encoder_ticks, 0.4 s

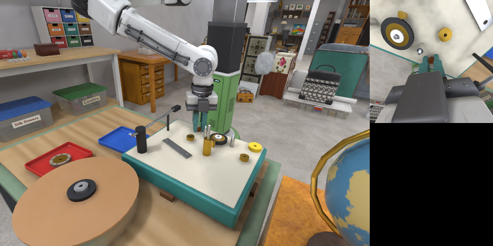R joints -3 84 -120 114 -109 66 -104, 508 284 882, 0 0 -100, 73 -68 0, 15. Torso joints 508. Base. Camera 981 618 1208, -67 -57 -47, -66 75 4
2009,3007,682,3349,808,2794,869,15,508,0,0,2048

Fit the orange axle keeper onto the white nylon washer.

2011,3023,696,3360,825,2802,869,0,508,0,0,2048
